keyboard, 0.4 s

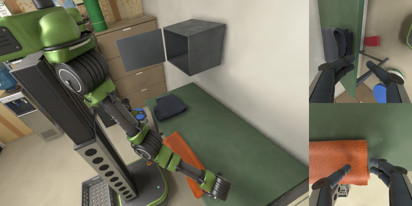R 126 898 306, 1 100 6, 37 6 -93, 44, tips 0 -31 145, 12 30 147, -12 30 147. L -257 868 884, 65 72 26, -67 70 -27, 27, tips 0 22 146, 12 -21 147, -12 -21 146. Base. Camera 935, -12 63 77, 98 18 0

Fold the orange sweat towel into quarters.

R> a1 f14 j1 L> x1
